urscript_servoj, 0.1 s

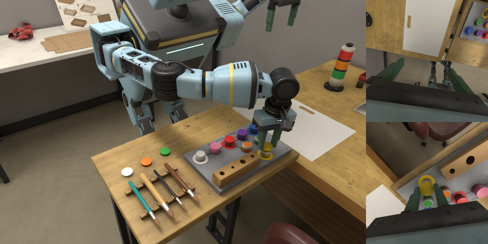R joints 123 -1 -87 50 -90 94 -109, 619 2 64, 0 -2 -100, -34 -94 2, 34. L joints 8 126 60 112 134 -103 52, 367 285 316, 0 0 -100, 0 -100 0, 110. Torso joints 359. Base. Camera 990 -564 610, -67 45 -59, 56 83 0
servoj([2.1404, -0.0192, -1.5270, 0.8757, -1.5772, 1.6422, -1.9004]) # right
rq_move(176) # right
servoj([0.1445, 2.2036, 1.0415, 1.9473, 2.3367, -1.7925, 0.9134]) # left
rq_move(0) # left
set_torso([0.359])
set_base([0.000, 0.000, 0.0000])

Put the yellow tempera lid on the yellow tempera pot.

servoj([2.1264, -0.0165, -1.5328, 0.8819, -1.5839, 1.6275, -1.8965]) # right
rq_move(253) # right
